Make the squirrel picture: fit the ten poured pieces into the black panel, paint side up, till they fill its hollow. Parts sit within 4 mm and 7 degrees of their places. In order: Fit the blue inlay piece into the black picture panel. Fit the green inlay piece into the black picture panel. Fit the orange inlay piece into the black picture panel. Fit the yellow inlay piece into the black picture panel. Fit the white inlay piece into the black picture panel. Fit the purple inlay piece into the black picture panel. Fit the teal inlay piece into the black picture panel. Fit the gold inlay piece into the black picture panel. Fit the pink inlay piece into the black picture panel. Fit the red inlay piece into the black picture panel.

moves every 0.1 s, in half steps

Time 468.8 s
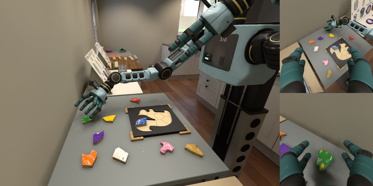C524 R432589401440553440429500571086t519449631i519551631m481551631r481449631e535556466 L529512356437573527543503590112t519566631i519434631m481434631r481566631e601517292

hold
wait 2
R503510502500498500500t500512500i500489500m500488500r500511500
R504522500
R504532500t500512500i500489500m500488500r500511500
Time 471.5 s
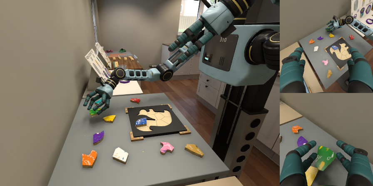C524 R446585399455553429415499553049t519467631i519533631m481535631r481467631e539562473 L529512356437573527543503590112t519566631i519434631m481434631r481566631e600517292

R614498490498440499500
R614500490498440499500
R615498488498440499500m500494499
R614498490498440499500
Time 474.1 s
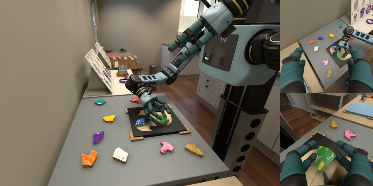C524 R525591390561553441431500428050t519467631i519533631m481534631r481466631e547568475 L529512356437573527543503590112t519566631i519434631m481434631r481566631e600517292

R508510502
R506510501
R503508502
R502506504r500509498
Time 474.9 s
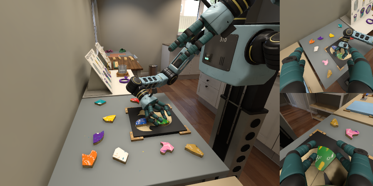C524 R526594390561553441431500428050t519467631i519533631m481534631r481467631e548569475 L529512356437573527543503590112t519566631i519434631m481434631r481566631e600517292

R503502499m500491499
Rr500509499
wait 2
R502498501t500494500i500506500m500498499r500502500
R502496501m500499499r500501500
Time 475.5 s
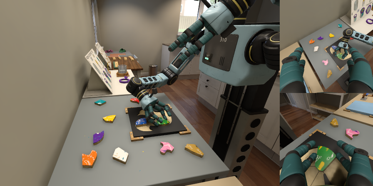C524 R526594390561553441431500428055t519464631i519536631m481534631r481466631e548569475 L529512356437573527543503590112t519566631i519434631m481434631r481566631e600517292

Rm500500499r500501500
Rm500501500r500499500
hold
Rm500501500r500498500
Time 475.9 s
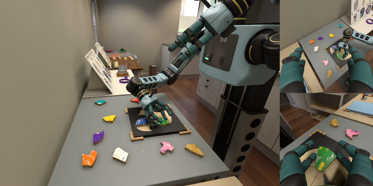C524 R526594390561553441431500428061t519461631i519539631m481536631r481465631e548569475 L529512356437573527543503590112t519566631i519434631m481434631r481566631e600517292

Rm500502500r500497500
Rm500503500r500496500
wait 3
R501478503t500491500i500509500m500510500r500490500 L499516502t500489500i500511500m500511500r500489500
R501454503 L488536500t500493503i500511504m500511504r500489504
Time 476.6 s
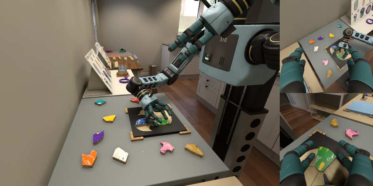C524 R526593390561553441431500428065t519459631i519540631m481540631r481459631e548569475 L529513356437573527543503590111t519563631i519436631m481436631r481564631e601517292

R501426503t500493500 L466556494499496497500t500498500i500503500m500503500r500497500
R500412507500504500500r500497500 L439564486499494497500t500498499i500502499m500502499r500498499
R489410531500518500500i500502500 L411570481498492496500t500500498i500499498m500499498r500501498
R477420560500534500500 L393572478498490496500t500498499i500502499m500502499r500498499
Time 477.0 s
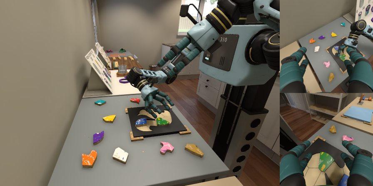C524 R525579391559554439428499430078t519452631i519547631m481547631r481452631e546568477 L520523354438574525541503591100t519558631i519442632m481442632r481558632e599521292

R470442584502546501500 L384572477499488495500t500496501i500505501m500505501r500495501
R467464594503550499500 L381570478499486495500t500484502i500523502m500523502r500477502
R466478596501554498500 L382570476496486495500t500496501i500506501m500506501r500494501
R464486595500554500500 L380572475496486495500t500489500i500517500m500517500r500483500
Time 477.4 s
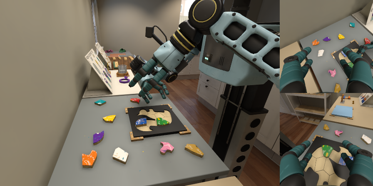C524 R519571405539555426411500454079t519452631i519548631m481548631r481452631e552570492 L500536350440577521535501594077t519548633i519455633m481455633r481545633e586530297

R464488595500554500500 L380574475496486495500t500507498i500489498m500489498r500511498
R465490593502554501500 L380576475497484494500
R465490593503554499500 L384578477497484494500
R465490593503554499500 L387582479497482494500
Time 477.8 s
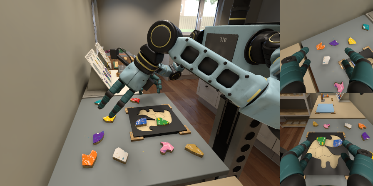C524 R512569421512555418401500485079t519452631i519548631m481548631r481452631e563570505 L479549345442580516527501596091t519554631i519447632m481447632r481553632e573535305

R464490595501554498500 L394588480497480494500i500498499m500498499
R465490593500554500500 L399596483498478492500
R465490593502556501500 L412606489498476492500
R463490592502556501500 L425614494499474490500
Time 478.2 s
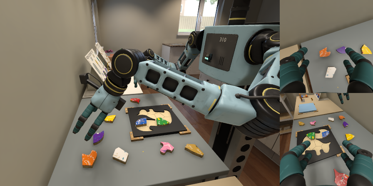C524 R505568437485556418402500517079t519452631i519548631m481548631r481452631e575569514 L461566342446584509516500599094t519555631i519445631m481445631r481555631e562538316

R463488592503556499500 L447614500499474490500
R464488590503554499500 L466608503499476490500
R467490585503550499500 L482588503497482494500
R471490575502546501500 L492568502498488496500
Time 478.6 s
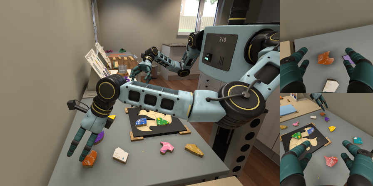C524 R498566453461557428412500548079t519452631i519548631m481548631r481452631e584568517 L453585342451587501502499600094t519555631i519445631m481445631r481555631e555541326

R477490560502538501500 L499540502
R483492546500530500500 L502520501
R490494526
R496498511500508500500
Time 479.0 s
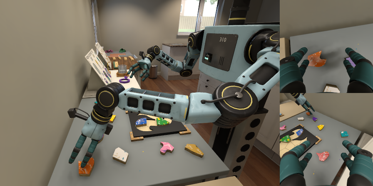C524 R494564462448557436423500563079t519452631i519548631m481548631r481452631e588568517 L452590342452588500499500600094t519555631i519445631m481445631r481555631e555542328

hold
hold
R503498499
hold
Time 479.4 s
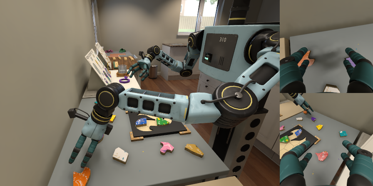C524 R494564462447557437423500564079t519452631i519548631m481548631r481452631e588568517 L452590342452588499499500600094t519555631i519445631m481445631r481555631e555542328

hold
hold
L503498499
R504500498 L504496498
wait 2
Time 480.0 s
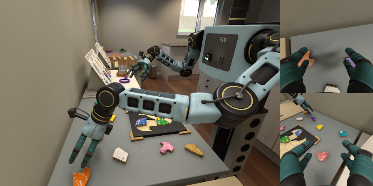C524 R494564462447557437423500564079t519452631i519548631m481548631r481452631e588568517 L453590342452587499499500600094t519555631i519445631m481445631r481555631e555542328

hold
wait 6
L503482499
L502466492
L503462463500496500500
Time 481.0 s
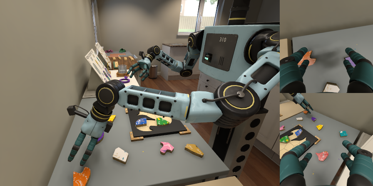C524 R494564462447557437423500564079t519452631i519548631m481548631r481452631e588568517 L453587341451587499499500600094t519555631i519445631m481445631r481555631e555541327

L503474430500490500500
L503490410502488501500e506494485
R501498498 L503506410502488501500
L503526435
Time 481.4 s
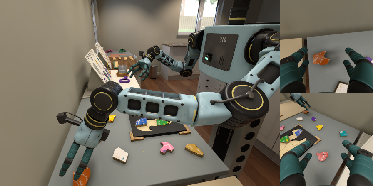C524 R494564462447557437423500564079t519452631i519548631m481548631r481452631e588568517 L453585327452587497493499600094t519555631i519445631m481445631r481555631e556540324

L502536464
L503530488497498501500
hold
hold
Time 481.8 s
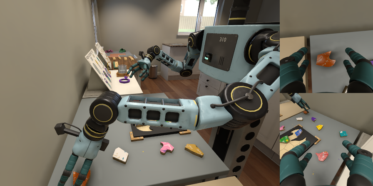C524 R494564462447557437423500564079t519452631i519548631m481548631r481452631e588568517 L453590324452587496492500600094t519555631i519445631m481445631r481555631e556540324

hold
hold
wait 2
L503510499t500488500i500512500m500512500r500489500
L503522499502498501500
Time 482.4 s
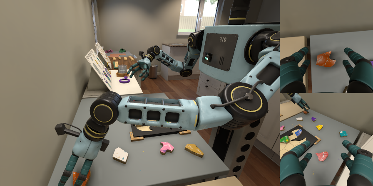C524 R494564462447557437423500564079t519452631i519548631m481548631r481452631e588568517 L453591324451587496492500600082t519549631i519450631m481450631r481551632e556541324

L504532500t500488500i500512500m500512500r500489500
L504532500500498500500i500511500m500511500r500489500
L503526499t500495500i500505500m500505500r500490500
L503520499t500495500i500505500m500505500r500496500
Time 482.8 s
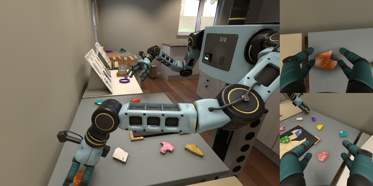C524 R494564462447557437423500564079t519452631i519548631m481548631r481452631e588568517 L453596324452587495490500600062t519539631i519461631m481461631r481538632e556542326

L503512499t500499500i500501500m500501500
Lt500495500i500510499m500510499r500492499
Lt500489498i500519497m500520497r500481497
Lt500484497i500525495m500527495r500474495
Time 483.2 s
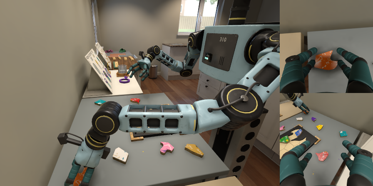C524 R494564462447557437423500564079t519452631i519548631m481548631r481452631e588568517 L453598324452587495490500600040t519530630i519474630m481463631r481538631e556542326

Lt500503501i500494501m500502501r500498500
Lt500509502m500501500r500498500
Lm500502500r500497500
Lt500503500
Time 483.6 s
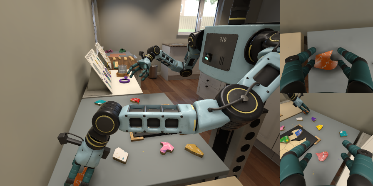C524 R494564462447557437423500564079t519452631i519548631m481548631r481452631e588568517 L453598324452587495490500600054t519536631i519466631m481461631r481539631e556542326

Lm500504500r500495500
L502496501t500502500i500497500m500503500r500497500
L502484501i500498500r500496500
L503466502
L513446510502498501500m500504500
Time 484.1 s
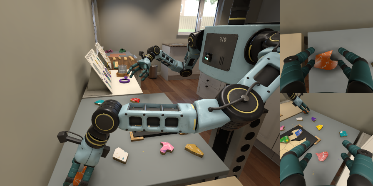C524 R494564462447557437423500564079t519452631i519548631m481548631r481452631e588568517 L453596324452587495491500600058t519538631i519463631m481461631r481539631e556542326

L527434525
L553444556
L576462585500498500500
L594482605m500505499r500495499
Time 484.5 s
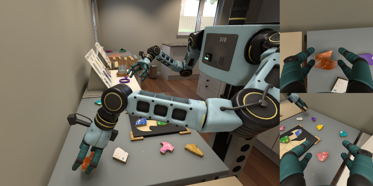C524 R494564462447557437423500564079t519452631i519548631m481548631r481452631e588568517 L460586332451587495489500599059t519538631i519463631m481461631r481539631e562543319

L601494613501498498500e543534481
L603500614501498498500
L600500615501496498500
L600500615m500505500r500495500
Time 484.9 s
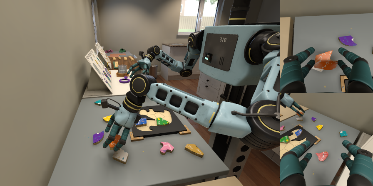C524 R494564462447557437423500564079t519452631i519548631m481548631r481452631e588568517 L477585351451587494488500599059t519538631i519463631m481462631r481538631e569548316

L600500615501496498500
L603500614m500506500r500494500
L603500614
L602498616501498498500e481510528
